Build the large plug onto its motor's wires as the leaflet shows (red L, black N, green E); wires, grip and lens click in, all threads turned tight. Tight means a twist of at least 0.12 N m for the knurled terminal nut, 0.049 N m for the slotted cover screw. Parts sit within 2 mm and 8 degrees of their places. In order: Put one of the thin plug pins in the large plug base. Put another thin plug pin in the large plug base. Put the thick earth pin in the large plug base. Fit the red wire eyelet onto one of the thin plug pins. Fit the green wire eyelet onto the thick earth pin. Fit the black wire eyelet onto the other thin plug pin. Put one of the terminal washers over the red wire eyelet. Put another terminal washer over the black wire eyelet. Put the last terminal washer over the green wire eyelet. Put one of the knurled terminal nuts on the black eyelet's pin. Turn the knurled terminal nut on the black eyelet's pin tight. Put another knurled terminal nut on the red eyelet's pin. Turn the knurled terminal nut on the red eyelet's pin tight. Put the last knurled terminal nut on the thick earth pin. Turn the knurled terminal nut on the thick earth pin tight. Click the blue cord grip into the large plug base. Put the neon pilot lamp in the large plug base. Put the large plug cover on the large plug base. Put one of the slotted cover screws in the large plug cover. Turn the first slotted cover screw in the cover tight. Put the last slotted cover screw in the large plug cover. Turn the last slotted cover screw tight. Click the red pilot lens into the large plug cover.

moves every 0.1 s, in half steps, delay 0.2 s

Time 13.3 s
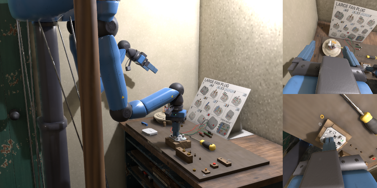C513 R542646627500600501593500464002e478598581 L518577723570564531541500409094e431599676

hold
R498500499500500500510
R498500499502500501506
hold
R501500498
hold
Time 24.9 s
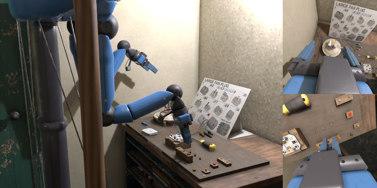C513 R552638583528596490506487401018e460600570 L518577723570564531541500409094e431599676

R503516476511540491500
R501514490506518495500
hold
R500500500498500499500
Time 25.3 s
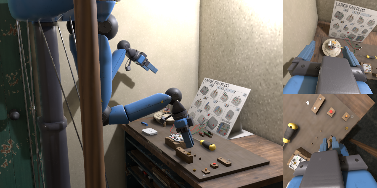C513 R553640576532594488465500406018e457599570 L518577723570564531541500409094e431599676

hold
hold
hold
hold
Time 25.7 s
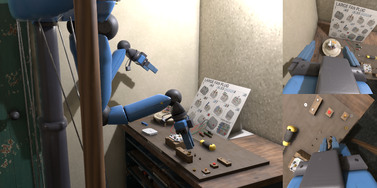C513 R553641576532594488464500407018e457599570 L518577723570564531541500409094e431599676

R499500502
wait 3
R500512500
R498522499
R498522499
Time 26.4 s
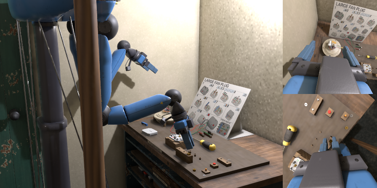C513 R553641576532594488464500407018e457599570 L518577723570564531541500409094e431599676

R500518500
hold
R500502500
R500500500500500500482
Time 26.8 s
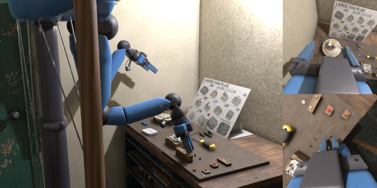C513 R553646576532594488464500407018e456599570 L518577723570564531541500409094e431599676

hold
hold
hold
hold
hold
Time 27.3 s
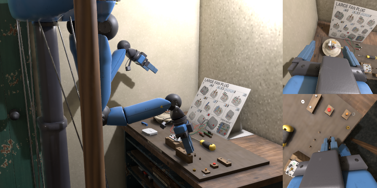C513 R553646576532594488464500407004e456599570 L518577723570564531541500409094e431599676

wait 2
R500484500
R500470500
R500460500
R499458504
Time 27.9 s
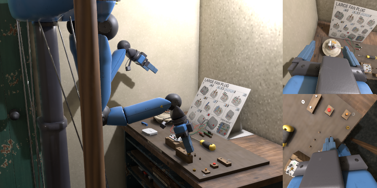C513 R553643576532594488464500407002e457599570 L518577723570564531541500409094e431599676

R498462527
R497470556
R498482594
R500492623
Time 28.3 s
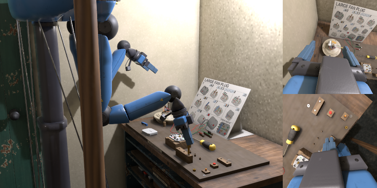C513 R553635580532594487464500407002e459599570 L518577723570564532541500409094e431599676

R496498635
R491500629
R484504600
R481506563
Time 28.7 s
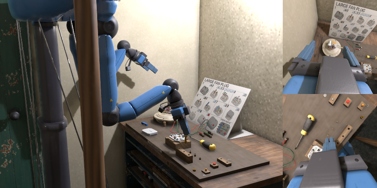C513 R553633607533594487464499407002e469599574 L518577723570564532541500409094e431599676

R487506527
R496502507
R500500500502500501500
hold
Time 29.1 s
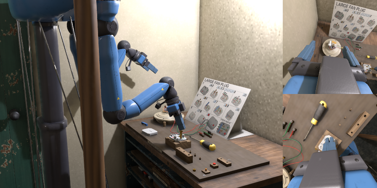C513 R550634619532594487464500407002e471599577 L518577723570564531541500409094e431599676

hold
hold
hold
R499504497502500501500
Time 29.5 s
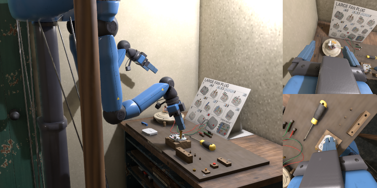C513 R550634619532594488464500407002e471599577 L518577723570564531541500409094e431599676

R499508497
R499510497
R500510500
R499510502
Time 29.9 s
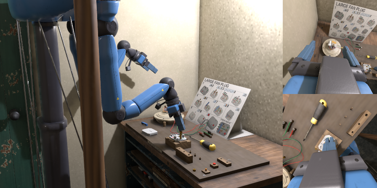C513 R550636619532594489464501407002e471599576 L518577723570564531541500409094e431599676

R500510500
R500512500
R500510500
R500510500
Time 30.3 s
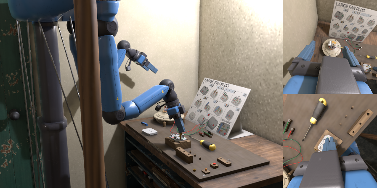C513 R550638619532594489464501407002e470599576 L518577723570564531541500409094e431599676

R500510500
R498510499
R498510499
R500510500
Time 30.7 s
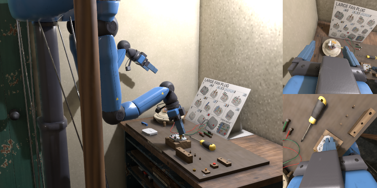C513 R550641619532594489464501407002e470599576 L518577723570564531541500409094e431599676

R500510500
R500510500
R500510500
R500510500
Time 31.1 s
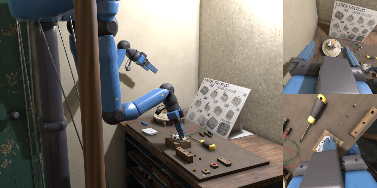C513 R550643619532594489464501407002e470599575 L518577723570564531541500409094e431599676

R500510500
hold
hold
hold
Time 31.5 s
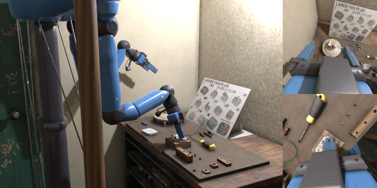C513 R550645619532594489464501407002e470599575 L518577723570564531541500409094e431599676

R500500500
hold
hold
hold
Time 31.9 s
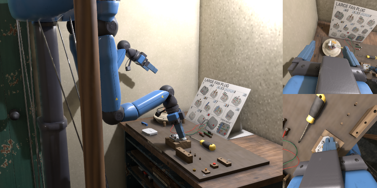C513 R550645619532594489464501407002e470599575 L518577723570564531541500409094e431599676

R500500500500500500510
R500500500500500500506
hold
hold
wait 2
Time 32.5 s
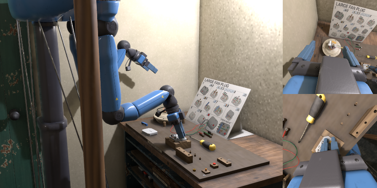C513 R550645619532594489464501407007e470599575 L518577723570564531541500409094e431599676

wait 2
R500488500
R497476501501502503509
R493468515508516507500
R484466537515532511500
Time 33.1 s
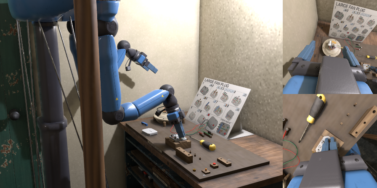C513 R549642619531594489464501407007e470599576 L518577723570564531541500409094e431599676

R469478578520552517500
R456500610524570524500
R460534594521576527500
R473560561517570526500
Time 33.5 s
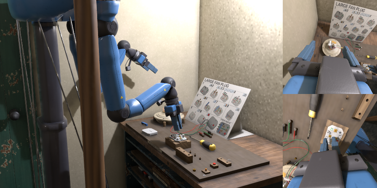C513 R543638634516599494431507428016e478598584 L518577723570564532541500409094e431599676

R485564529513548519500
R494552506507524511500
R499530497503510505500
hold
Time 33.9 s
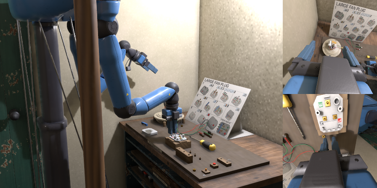C513 R540651643500600500409500458016e482597588 L518578723570564531541500409094e431599676

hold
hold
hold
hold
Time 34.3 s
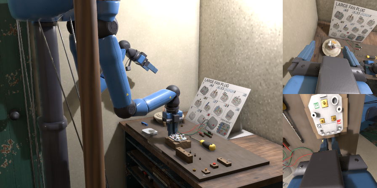C513 R540652643500600500408500460016e482597588 L518577723570564531541500409094e431599676

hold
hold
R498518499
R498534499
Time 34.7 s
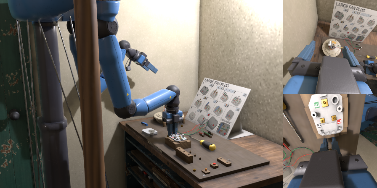C513 R540652643500600500409500460016e482597588 L518577723570564531541500409094e431599676

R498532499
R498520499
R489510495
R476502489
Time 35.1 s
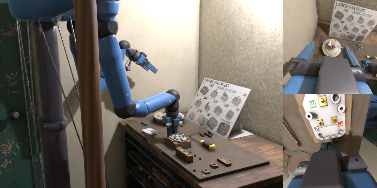C513 R539658643500600500409500460016e482597587 L518577723570564531541500409094e431599676

R465502485
R462502482
R460504481
R460504481
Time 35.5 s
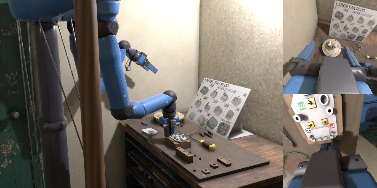C513 R533658640500600500409500459015e477598583 L518578723570564531541500409094e431599676

R458504481
R458504479
R463504472
R468504463
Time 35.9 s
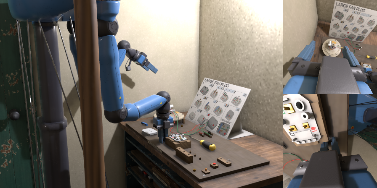C513 R525658636500600500409501459015e471599578 L518578723570564531541500409094e431599676

R473504465
R481504473
R491504482
hold
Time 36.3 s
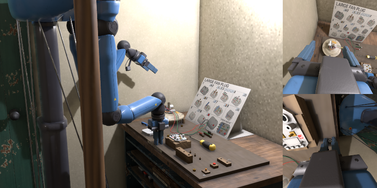C513 R520658631500600501409501459015e465600572 L518577723570564531541500409094e431599676

hold
hold
hold
R499492496
R499476497500498500503
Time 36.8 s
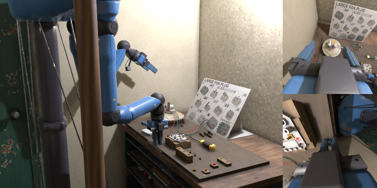C513 R520658630500600500409500459016e465600571 L518577723570564531541500409094e431599676

R502452501500494500500
R505434506500490500500
R520422531500482500500
R536424561500476500500
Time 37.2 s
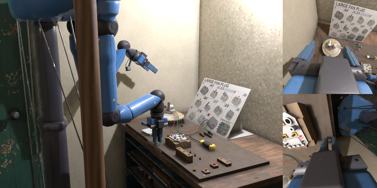C513 R520651629500600500410500457016e465600572 L518577723570564531541500409094e431599676

R555452592500474500500
R566488611500474500500
R556526595500476500500
R538554566500478500500
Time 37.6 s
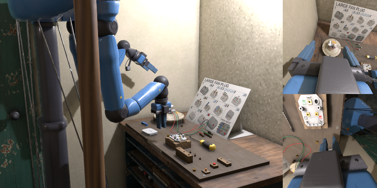C513 R529638645500600500419500441019e480597589 L518577723570564532541500409094e431599676

R520560531500486500500
R505548506503492499500
R499528497
R499510497
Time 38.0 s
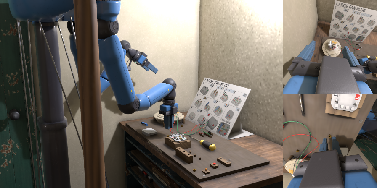C513 R537649657499600499428499431019e485594596 L518578723570564531541500409094e431599676

hold
hold
hold
hold
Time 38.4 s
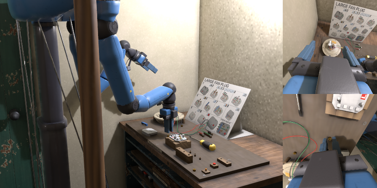C513 R536651657500600500428500430019e485594595 L518577723570564531541500409094e431599676

R500516500
R501530498
R501530498
R502522501
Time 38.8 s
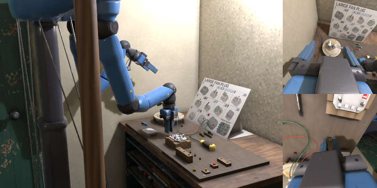C513 R536654657500600500428500430019e485594595 L518577723570564531541500409094e431599676

R500512500
R500502500
hold
R500498500500500500489
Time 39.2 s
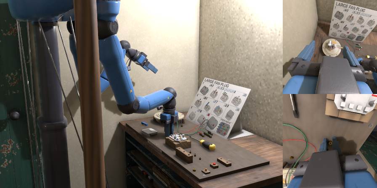C513 R537658657500600500428500430019e485594595 L518577723570564531541500409094e431599676

hold
hold
hold
hold
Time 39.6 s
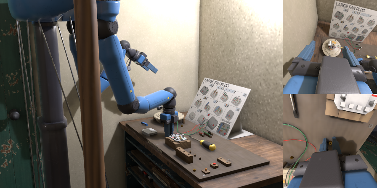C513 R537657657500600500428500430012e485594596 L518577723570564531541500409094e431599676

hold
R498500499500500500495
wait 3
R500488500
R500474500
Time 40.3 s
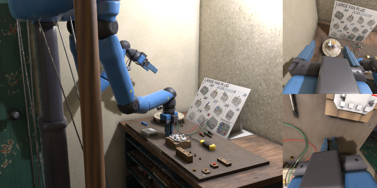C513 R536658657500600500428500430011e485594595 L518577723570564531541500409094e431599676

R500454500500490500500
R504438495498476499500
R516424476498454499500
R534422450499436502500
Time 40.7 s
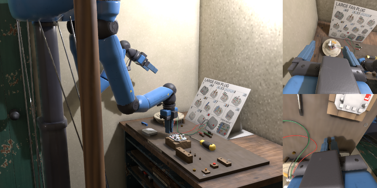C513 R537648656500600500435501424011e485594595 L518577723570564531541500409094e431599676

R555452418499432502500
R570486396498434499500
R577500386498436499500
R578502384498436499500
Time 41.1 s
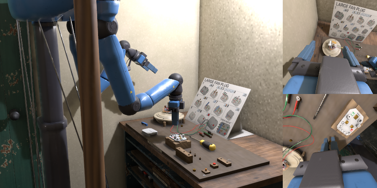C513 R548637640500600500479500402011e487595590 L518577723570564531541500409094e431599676

R577508386498432499500
R570520394498432499500
R549552429498436499500
R523582465499444497500
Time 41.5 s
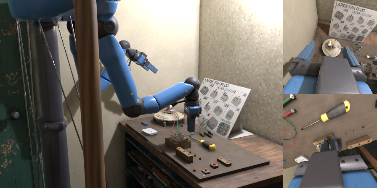C513 R564639616499600500529501404011e492595584 L518577723570564531541500409094e431599676

R507576490501462498500
R501554498501482498500
R500534500
R500520500500498500500
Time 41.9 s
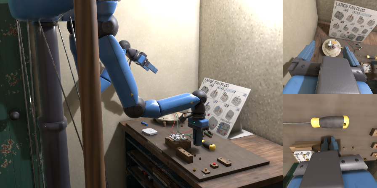C513 R567654611500600500555500417011e493595582 L518577723570564531541500409094e431599676

R500510500
R500504500
R500502500
hold
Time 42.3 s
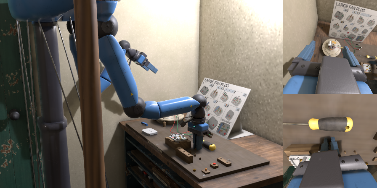C513 R567657611500600500556500417011e493595582 L518577723570564531541500409094e431599676

hold
R500500500500500500510
R500500500500500500504
hold
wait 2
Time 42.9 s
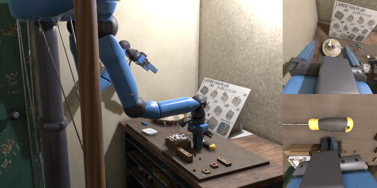C513 R567657611500600500556500417012e493595582 L518577723570564531541500409094e431599676

hold
hold
hold
R498488499
R498474499500498500497
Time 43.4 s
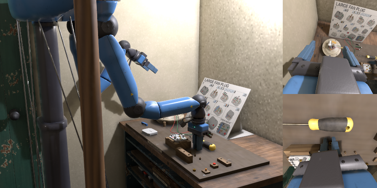C513 R567657611500600500556500417015e493595582 L518577723570564531541500409094e431599676

R500456500501490498500
R503440503502476494500
R506426521504456489500
R509422547503438484500
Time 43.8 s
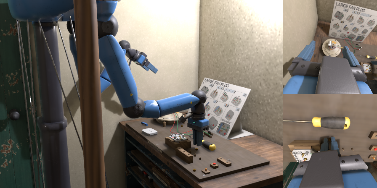C513 R567648612502600501563499423012e492595582 L518577723570564531541500409094e431599676

R514448584501432482500
R520482617500432481500
R524498631496434480500
R524498633496434478500
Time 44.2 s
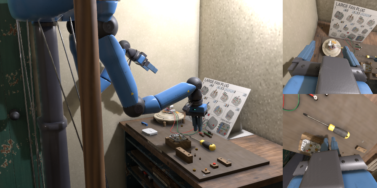C513 R570637629514599506592489462012e494594587 L518577723570564532541500409094e431599676

R524498633494434477500
R522504624493438477500
R515530593493440477500
R511556554492446479500
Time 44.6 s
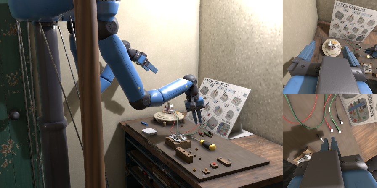C513 R576637657526596511596473511012e499588600 L518577723570564532541500409094e431599676

R506558523494466486500
R501546504498484493500
R499526497
hold
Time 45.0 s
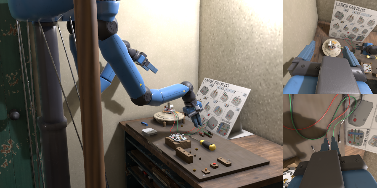C513 R577649665532594514585465538012e499587603 L518577723570564531541500409094e431599676

R500500500
hold
hold
R502514501500504500500
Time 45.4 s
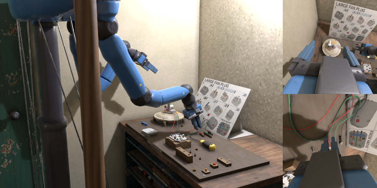C513 R577650665533593515585464538012e499587603 L518577723570564531541500409094e431599676

R504526501500506500500
R502524501
R500518500500502500500
R500510500
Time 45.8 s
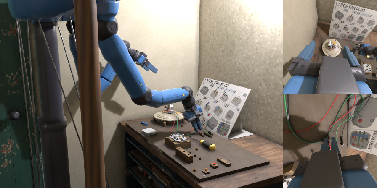C513 R578654665533593514586464536012e500586604 L518577723570564531541500409094e431599676

hold
hold
R500498500500500500488
hold
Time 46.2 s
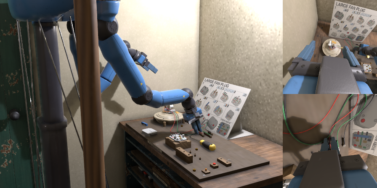C513 R578655665533593514587464535012e500586604 L518577723570564531541500409094e431599676

hold
hold
hold
hold
